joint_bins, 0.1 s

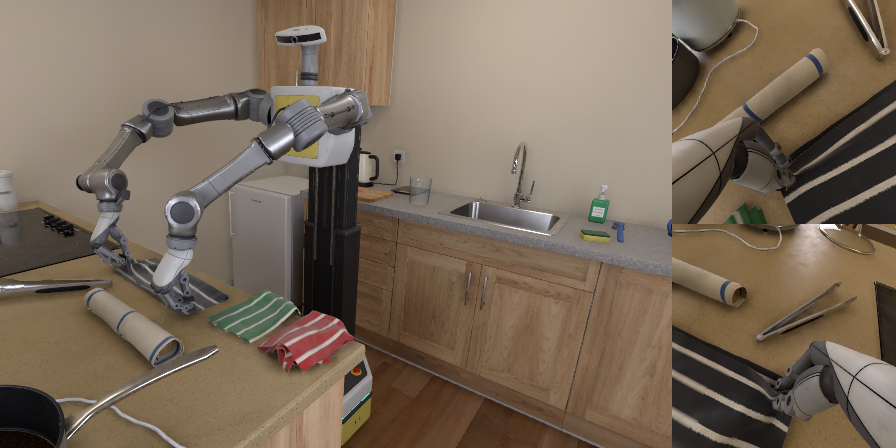R joints 80 33 -115 49 -54 41 -151, 720 -124 942, -44 26 -86, 88 -6 -47, 0, tips 17 44 135, 26 56 136, 7 56 135, -11 55 131. L joints 81 35 -111 62 104 -45 39, 741 216 939, -47 -2 -88, -88 6 47, 0, tips 18 -45 135, 26 -56 136, 6 -55 136, -11 -54 132. Torso joints 889. Base. Camera 1222 1023 1400, -77 -58 -28, -61 79 4

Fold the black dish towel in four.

128 127 128 127 128 128 127 48 128 125 129 129 135 130 128 130 128 128 126 127 128 128 128 128 128 128 128 46 128 131 128 128 123 128 128 125 128 128 123 129 128 128 128 128
